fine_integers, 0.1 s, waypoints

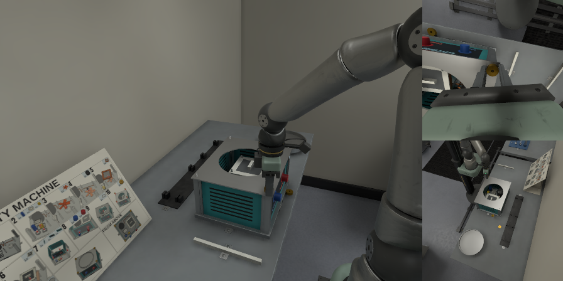R 336 -174 189, 0 0 -100, -29 96 0, 27. Base. Camera 186 468 671, 41 -80 -44, -90 -44 -5
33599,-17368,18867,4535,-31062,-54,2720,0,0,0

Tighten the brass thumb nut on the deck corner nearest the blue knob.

33590,-17370,18874,1860,-31357,-49,0,0,61,1
